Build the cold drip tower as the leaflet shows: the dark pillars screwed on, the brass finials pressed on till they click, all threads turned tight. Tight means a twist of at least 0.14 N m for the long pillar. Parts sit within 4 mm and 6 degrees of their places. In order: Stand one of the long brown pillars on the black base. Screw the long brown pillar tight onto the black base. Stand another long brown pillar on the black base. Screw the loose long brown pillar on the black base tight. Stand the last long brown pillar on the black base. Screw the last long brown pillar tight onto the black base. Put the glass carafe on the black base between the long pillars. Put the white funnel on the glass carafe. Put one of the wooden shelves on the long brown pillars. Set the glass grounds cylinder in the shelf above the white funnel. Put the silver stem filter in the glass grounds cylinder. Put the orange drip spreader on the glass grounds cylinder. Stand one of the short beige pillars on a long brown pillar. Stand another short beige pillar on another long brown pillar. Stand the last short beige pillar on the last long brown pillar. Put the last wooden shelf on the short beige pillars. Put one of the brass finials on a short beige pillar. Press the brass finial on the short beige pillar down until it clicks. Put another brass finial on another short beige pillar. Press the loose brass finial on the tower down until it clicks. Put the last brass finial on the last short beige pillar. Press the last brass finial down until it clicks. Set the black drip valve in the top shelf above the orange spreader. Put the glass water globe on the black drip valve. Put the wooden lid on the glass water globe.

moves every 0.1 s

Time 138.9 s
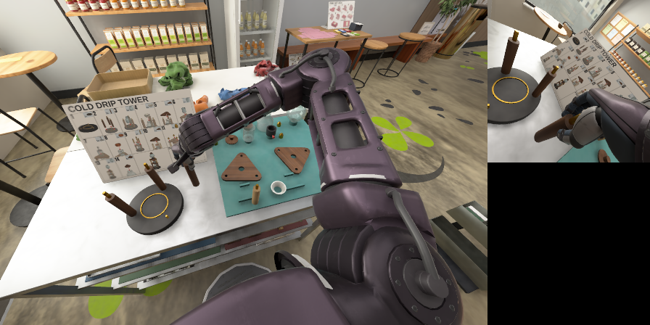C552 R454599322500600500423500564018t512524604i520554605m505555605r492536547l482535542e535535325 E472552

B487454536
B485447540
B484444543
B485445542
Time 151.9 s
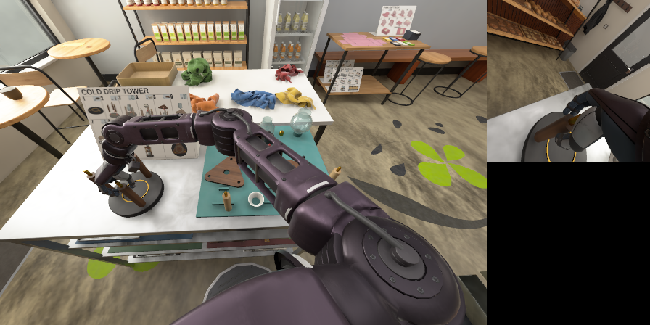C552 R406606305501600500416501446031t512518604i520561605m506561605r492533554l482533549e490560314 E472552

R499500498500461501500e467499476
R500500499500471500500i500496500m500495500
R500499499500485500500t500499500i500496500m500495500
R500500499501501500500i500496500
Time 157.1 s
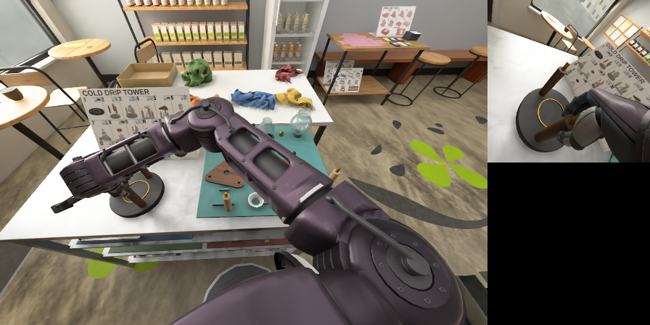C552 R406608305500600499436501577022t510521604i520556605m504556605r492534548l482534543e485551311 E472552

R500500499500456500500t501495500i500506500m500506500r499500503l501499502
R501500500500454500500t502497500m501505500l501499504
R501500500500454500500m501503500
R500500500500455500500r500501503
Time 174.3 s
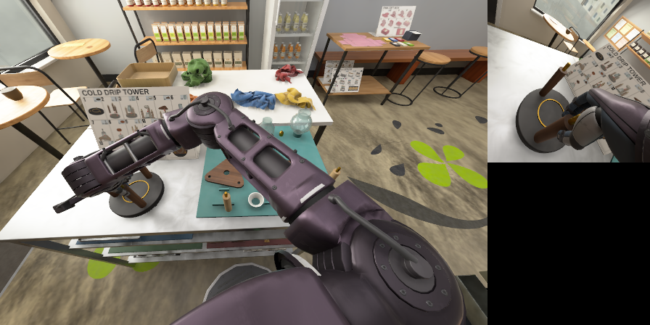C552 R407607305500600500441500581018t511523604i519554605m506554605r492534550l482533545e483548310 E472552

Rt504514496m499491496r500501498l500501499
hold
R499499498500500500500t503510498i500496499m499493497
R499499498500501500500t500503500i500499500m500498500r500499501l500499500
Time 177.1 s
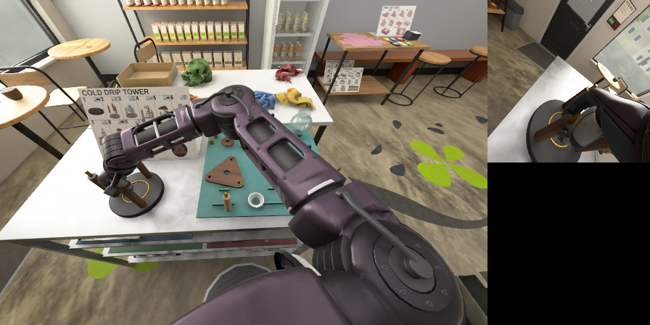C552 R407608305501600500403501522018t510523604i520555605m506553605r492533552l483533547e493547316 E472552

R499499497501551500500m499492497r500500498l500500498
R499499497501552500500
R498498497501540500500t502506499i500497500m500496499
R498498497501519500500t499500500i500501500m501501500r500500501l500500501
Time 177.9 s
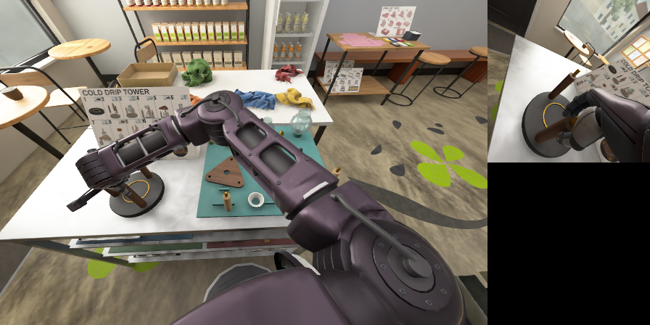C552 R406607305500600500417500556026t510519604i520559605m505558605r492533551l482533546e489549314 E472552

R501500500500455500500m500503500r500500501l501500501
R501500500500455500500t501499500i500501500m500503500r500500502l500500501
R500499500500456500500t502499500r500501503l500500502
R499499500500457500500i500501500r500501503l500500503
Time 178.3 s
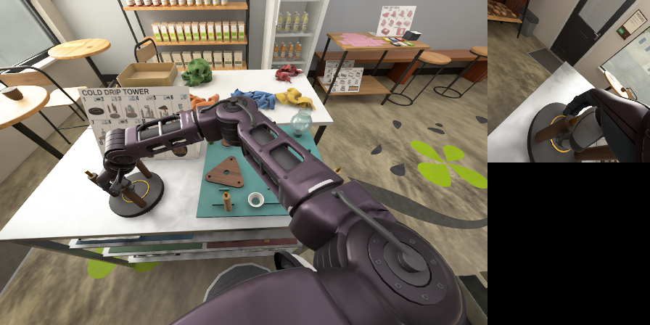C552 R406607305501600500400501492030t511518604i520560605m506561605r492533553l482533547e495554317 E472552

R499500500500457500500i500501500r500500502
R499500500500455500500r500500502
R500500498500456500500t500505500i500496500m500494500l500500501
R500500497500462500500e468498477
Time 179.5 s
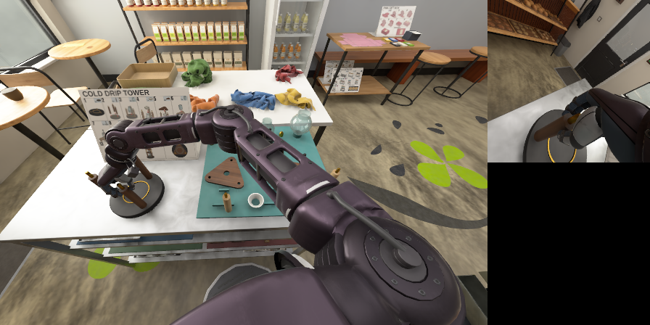C552 R406609305501600501405501469018t511523604i519555605m505553605r492534553l483533548e493556316 E472552

R500499497500540501500t504513496i499492498r500500498
R499498497500541501500m500493498r500500498l500500498
R499498497500545500500r500500498l500500498
R499498497501550500500
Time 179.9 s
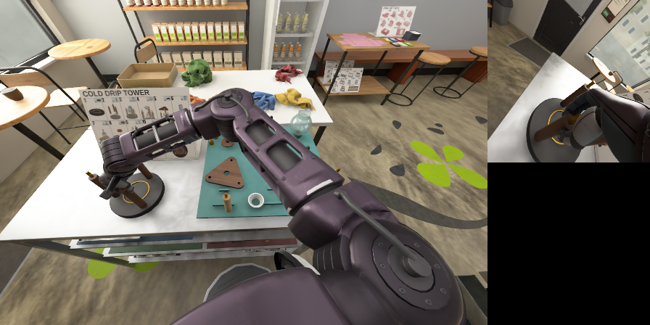C552 R407609305501600499405501531018t510524604i519555605m505553605r492534551l482533546e492549316 E472552

R499498497501552501500r500500498l500500498
R498498497501547501500
R498498497501528500500e485522488
R499498497501510500500t505514496r499501498l500501499
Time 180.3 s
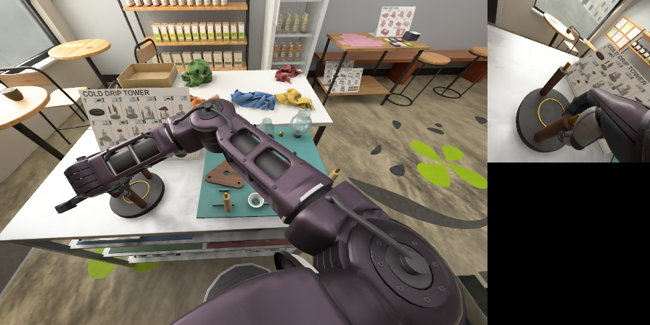C552 R407609305500600500441501581018t509523604i519554605m505553605r492534549l482533544e484553310 E472552

hold
hold
Rt505510498i500495499m500495498
R498498497501496500500t501503500i500499500m500498500
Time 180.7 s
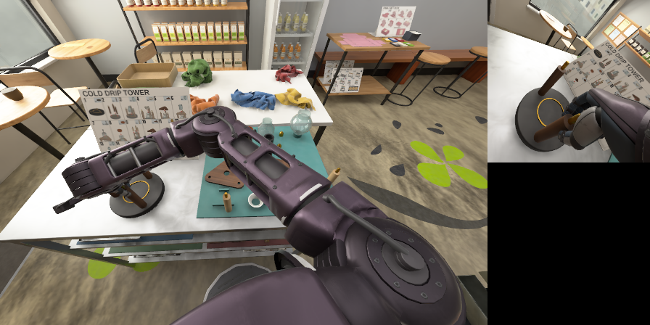C552 R407608305500600500442500582018t510523604i520554605m505553605r491535547l482534543e484555310 E472552

R498498497500477500500t500499500i500501500m500501500r500500501
R499499497500456500500t500497500i500503500m500503500e524497517
R500499498500446500500t500496500i500505500m500504500
R501499499500446500500t503501500i500496500m501499499r500499507l500498507e519494512
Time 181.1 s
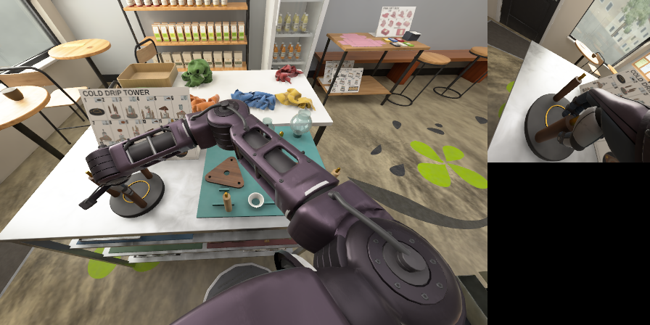C552 R406608305501600500408501540024t509520604i520557605m505557606r491535548l482534543e492554316 E472552

R500499500500458501500t504513498i499494499m500492498r500499506l500498506
R499498501500472501500t505526492i499487497m500486495r500500503l500499503
R499499500500484500500t505533486i498486495m499484493r500501498l501501498
R499499499500492500500t503531486
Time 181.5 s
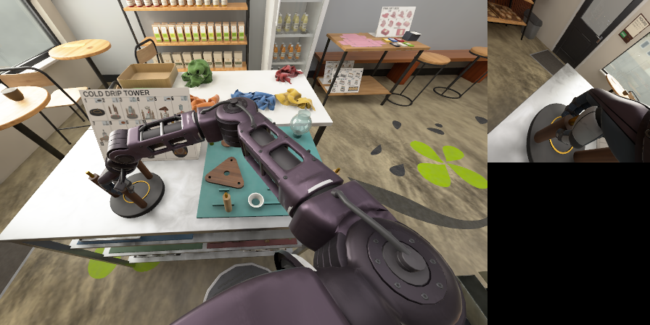C552 R406608305500600500400500495017t514524604i520553605m505554605r492534553l482533548e495554317 E472552

R499499499500497500500t501531486i498486495m500485493r500500498
R499499499500499500500r500500498l500500498
Rt500530487r500500498
R499499499500502500500t499529487i498487495r500500498l500500498
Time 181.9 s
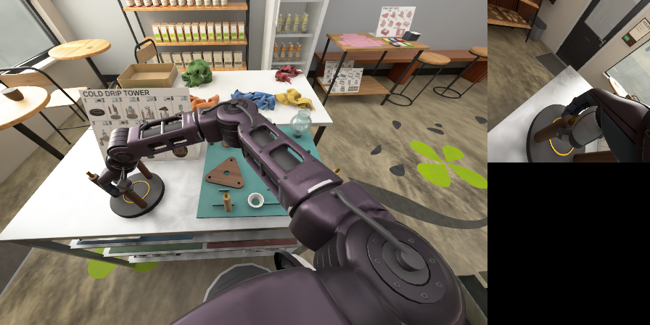C552 R406608305500600500400500492016t514524604i520553605m506554605r492534550l482533545e495555317 E472552

R499499499500514500500t499528488i498489496m499486494r500501498l500501498
R499499499500527500500t498526490i498490497m499487495
R499499499500533500500t499524491i498491497m498488495e494491497
R499499500501534500500t502523491i499492497r500501499l500501499
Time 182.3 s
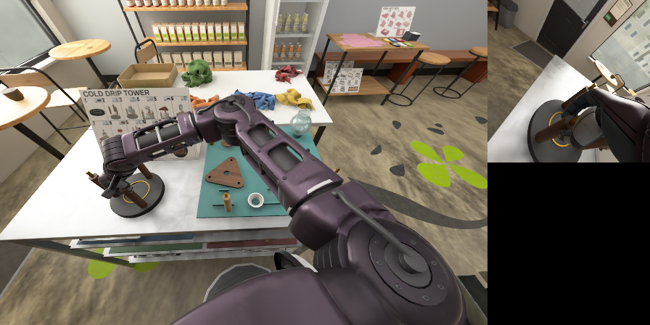C552 R406608305500600499403500525017t509524604i520552605m506555606r492535548l482534543e493552317 E472552

R499499500501534500500t504521493i499494498m498488495
R500499501501532500500t506519494i499495498
R500499501501521500500t508519494i499496499
hold
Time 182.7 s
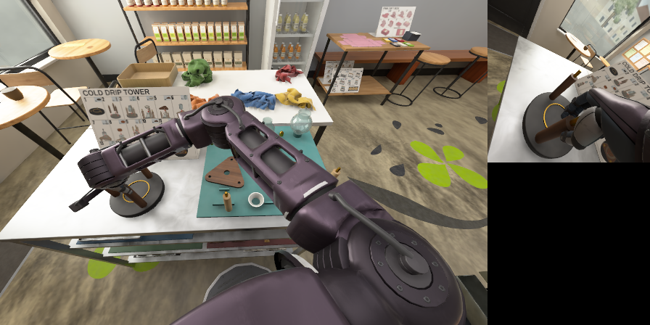C552 R406608305500600500422500562016t506524604i520551604m505555606r492536547l482535542e488551314 E472552

Rt510519494m500489495
R500499500500500500500
Rt507515496m500491497
Rt501505499i499498499m500497499
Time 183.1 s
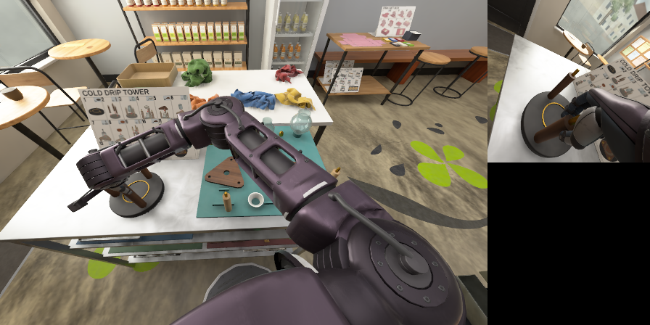C552 R406608305500600500422500563017t508524604i521552605m505554605r492536547l482535542e488551314 E472552

R500499499500497500500t499499500i500501500m500502500
R500499499500485500500t499497500i500503500m499504500e507496505
R500500499500471499500t500496500i500505500m499506500
R501500499500464499500t503495500i500507500m500505500r500500501l500499503
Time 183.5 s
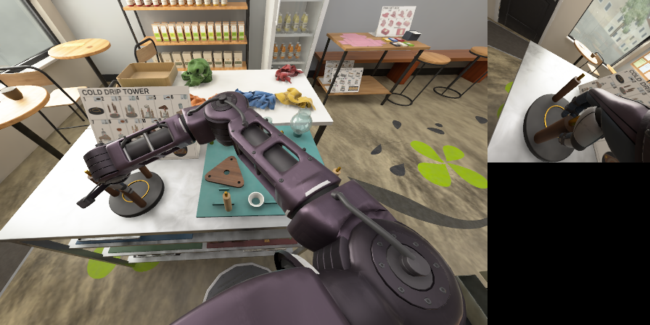C552 R406607305501600501410500544023t507520604i521555605m505558605r492536547l482535542e491550316 E472552

R501500499499464500500t506507501i499496501m501495500r500498508l501498508
R500500499499469501500t505507500i499496500m501489499
R499499498500475501500i499494500m500489500
R499499499500484500500t502503499i500496499m500499499e500500500
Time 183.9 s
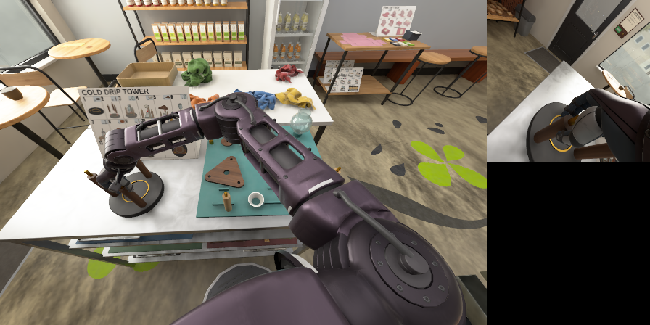C552 R406607305500600500400500499020t512521605i520554606m505554606r492534555l482533550e494552317 E472552

R500500498500492500500t501518495i499492498m500495497r500500499l500500499
R500500498500497500500t502530488i498487495m499490494r500500497l500500498
Rt502535484i497485494m499487493
Rt502533485l501500498
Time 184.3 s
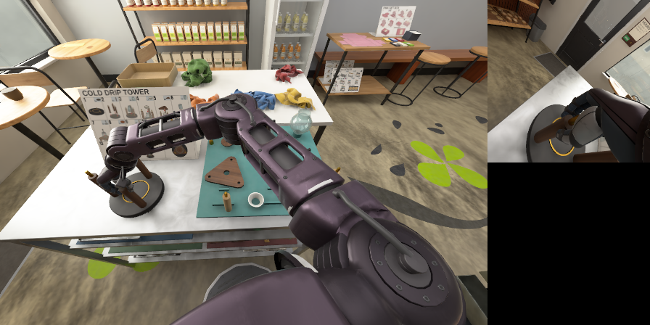C552 R406608305500600500400500492017t513524605i520553605m504553605r492534553l482533549e494552317 E472552

R499499499500502500500t503535483i497483493m500485493r500500498l501500498
R499499499500514500500t503536482i498482493m500484492r500500498
R499499499501527500500r500500498l500500498
R499499500501533500500r500500498l500500498
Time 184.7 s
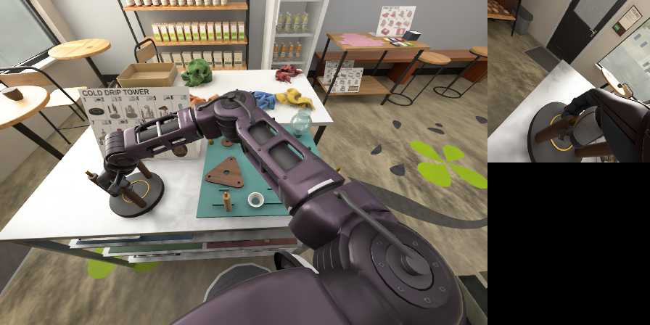C552 R406608305500600500401500512016t509524604i521551605m504554605r492534551l483533547e494550317 E472552

R499499500500534500500
R499499501500534500500t510536482i496486494m500482491r500500498l500500498
R500499501501533500500
R500498501501521500500t516535483r500501498l500501498
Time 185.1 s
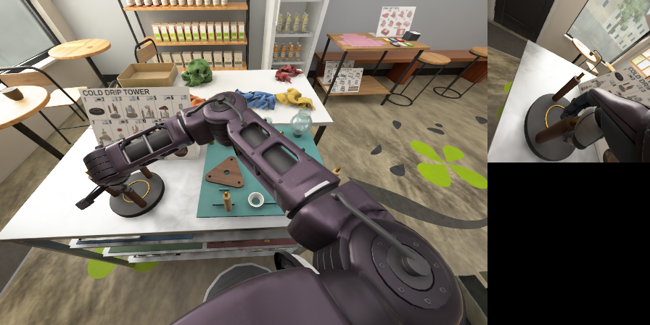C552 R406608305500600500418500558013t501526603i520549604m508555605r492533549l482533544e489550314 E472552

R501498501
Rt521534484i498489495
Rt521533485r499501500l500501499
Rt516525491i498492497m496485494
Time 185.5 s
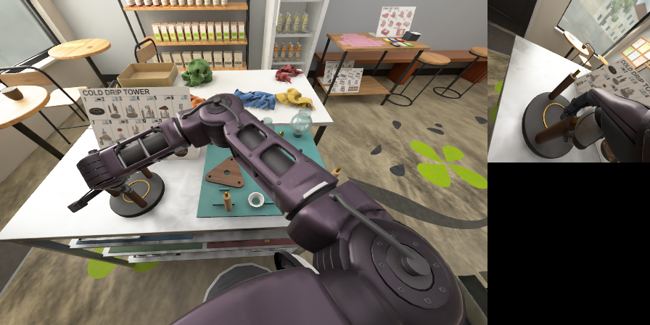C552 R406608305500600500422500563013t502525603i521548604m509555605r492534547l482534543e488550314 E472552

Rt505509498i499497499m498495498r500501500
Rt498499500i499501500m501501500r501499500l500499501
Rt498497500i500503500m501503500
Rt499496500i500504500m502505500r500499500
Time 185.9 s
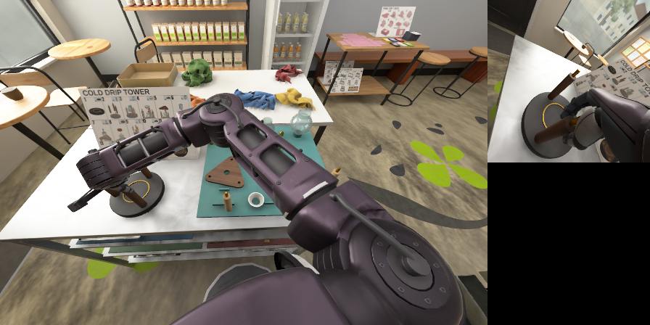C552 R406607305500600500422500563018t500523603i521551605m509556605r492534548l482534543e488550314 E472552

Rt506486500i500514500m499513500r500500503l501499503
Rt509489501i499517500m498509500r499499503l500499503
R500500498t510492501i498513500m497505500r499500506
Rt507499501i499504500l500500504
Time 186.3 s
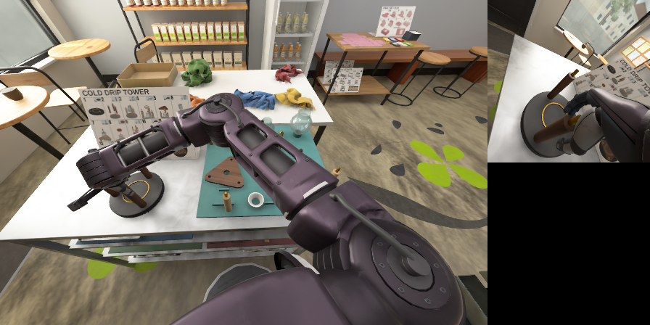C552 R406607305500600500422500563042t508512604i520567605m507567605r492533551l482533546e488550313 E472552

Rm498499500r500500503
Rt502501500r500500502
Ri500499500r500500502
Rl500500501
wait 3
R500498499
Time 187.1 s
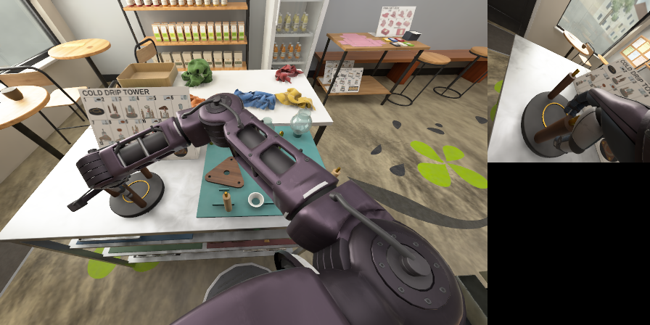C552 R406607305500600500422500563040t512513604i520566605m505566605r491534556l482533550e488550313 E472552

R500492499
R501486500
R505481503500501500500
R511480508500502500500t501494500i500506500m500506500e510485506
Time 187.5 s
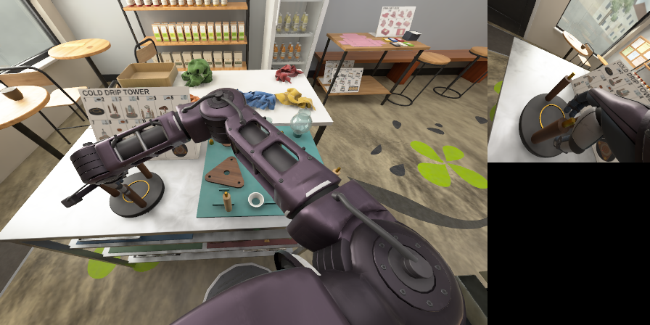C552 R407602306500600500423500563040t512513604i520566605m505566605r491534556l482533550e489547314 E472552

R522488517500503500500t501489500i500511500m500511500e522486512
R532497526500505500500
R539501531500505500500t500493500
R542503533500505499500
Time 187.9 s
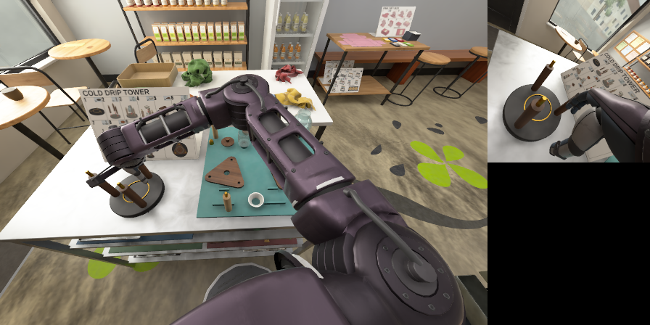C552 R420600316499600500427500568061t513503604i520576605m505576605r491534556l482533550e502544321 E472552

R543503534500506499500m500501500
R543503535500507500500e543499511
R543504534500506500500e543498508
R542504534500506499500
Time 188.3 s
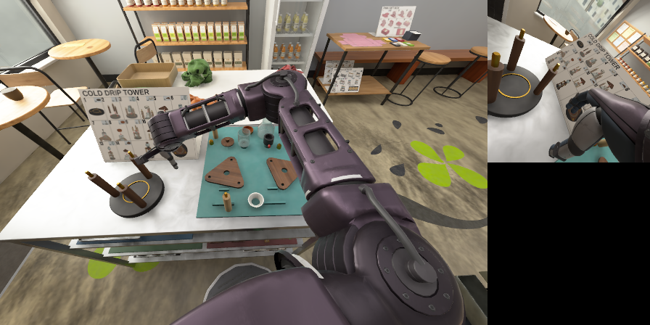C552 R438601332499600500433500574063t513501604i520577605m505577605r491534556l482533550e520544326 E472552

R542503534500506499500
R543503534500506500500
R542503534500506500500e538501498
R542503534500506499500e536498496
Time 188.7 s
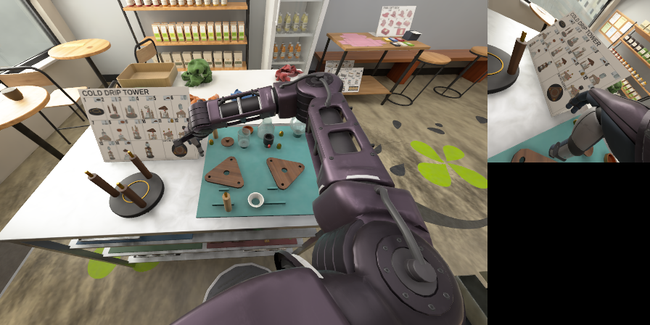C552 R457603348499600500440500580063t513501604i520577605m505577605r491534556l482533550e538545326 E472552

R542503534501506499500e533500495
R542503535501506500500
R542504534500506500500
R543504534500506500500
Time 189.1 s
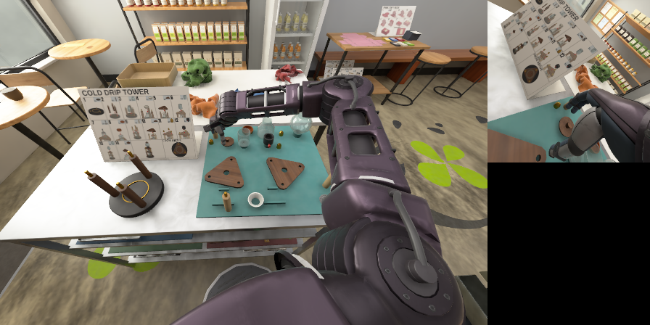C552 R475604363500600500447500585063t513501604i520577605m505577605r491534556l482533550e551546324 E472552

R543503534500507500500
R542503534500507499500e517501494
R542503535501506499500e514498494
R542503535501506500500
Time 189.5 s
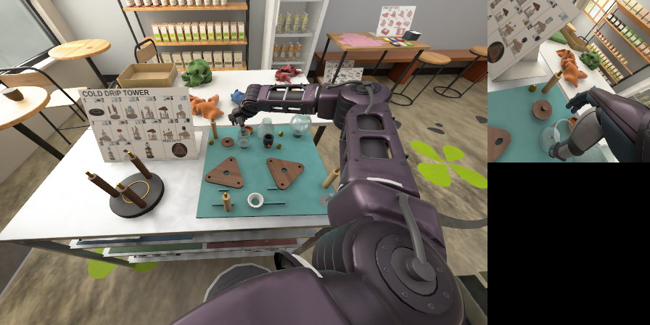C552 R494607379500600500456500590063t513501604i520577605m505577605r491534556l482533550e559547321 E472552

R542502534501506500500
R543502534500506500500
R540503532500506500500
R538503530501506499500
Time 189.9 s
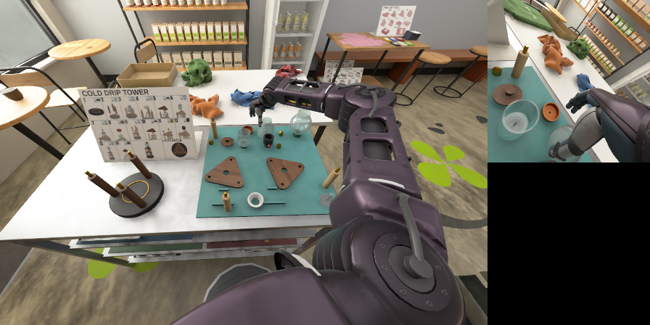C552 R512608394499600499464501593063t513501604i520577605m505577605r491534556l482533550e561549320 E472552

R530502524501504499500
R522501518501503500500
R514501511
R508500506501502499500
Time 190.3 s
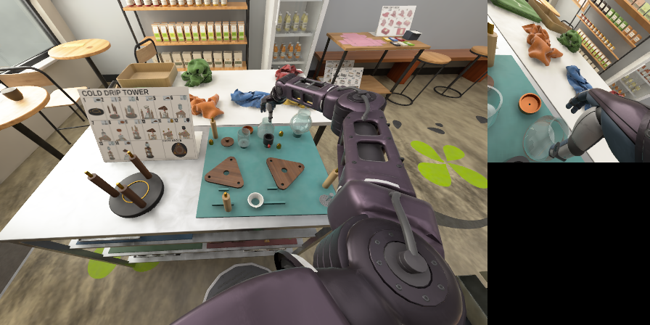C552 R523609403500600500468500595063t513501604i520577605m505577605r491534556l482533550e559552321 E472552

hold
R500499499500500500500
hold
hold
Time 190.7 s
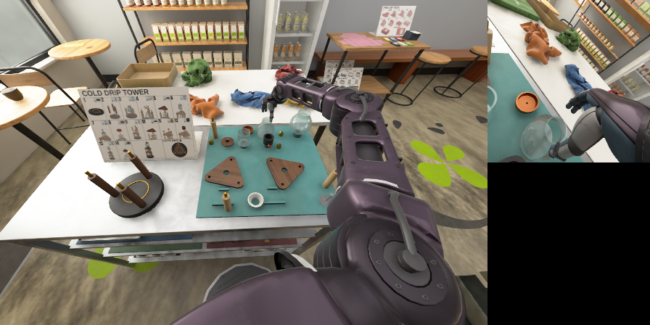C552 R524609404500600500469500595063t513501604i520577605m505577605r491534556l482533550e558553322 E472552

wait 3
R499498499
hold
hold
R499499498
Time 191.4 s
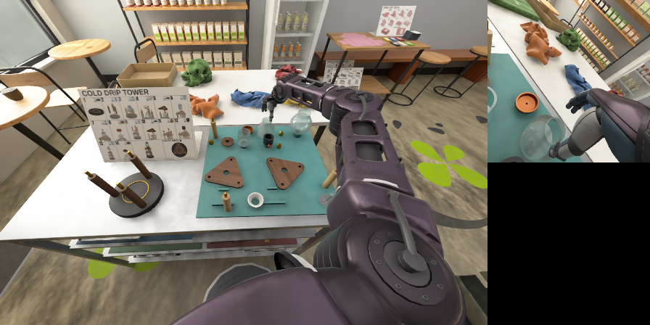C552 R523609404500600500469500595063t513501604i520577605m505577605r491534556l482533550e558552322 E472552

hold
hold
hold
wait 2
R500503498
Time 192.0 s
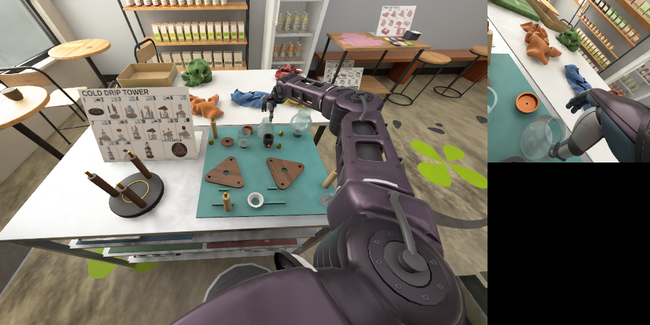C552 R523609404500600500469500595063t513501604i520577605m505577605r491534556l482533550e558552322 E472552

R500508498
R501513499
R500516499t500506500i500493500m500494500
R500514498t500512500i500487500m500488500e496504502
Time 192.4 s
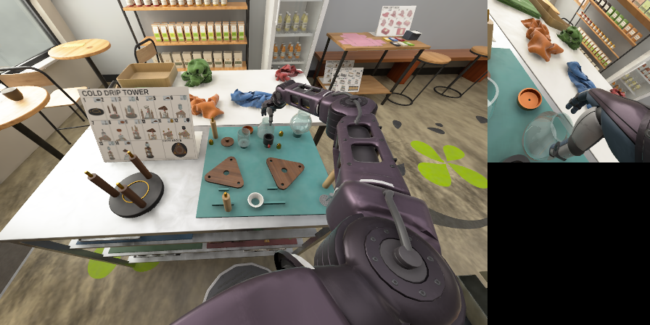C552 R524616404500600500469500595057t513504605i520574605m505574605r491534556l482533550e557555322 E472552

R500510498t500512500i500487500m500488500
Rt500510500i500495500m500495500
R499501498t500499500m500498500
Rt501506500i499497500m500497499r500500499l501500499
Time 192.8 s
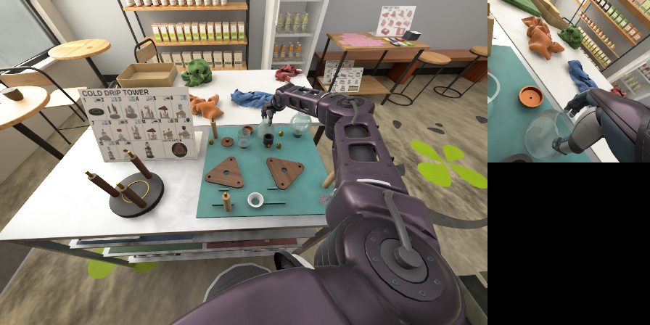C552 R524617404500600500469500595044t512510605i520567605m505567605r491534556l482533550e556556322 E472552

Rt501513498i499493499m500493498r500500497l501500498
Rt501519497i499490499m500491498
Rl501500498
Rt501519497i499490499m500490498r500500498l501500498
Rr500500498
R500498499r500500498l500500498
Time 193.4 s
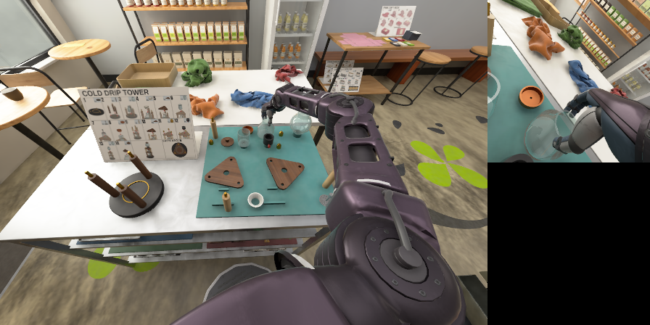C552 R524617404500600500469500595041t513512605i520565605m505566605r492534552l483533547e556556322 E472552

R500493499r500500498l500500498
R500484498
R499469498r500500498l500500498
R498458498
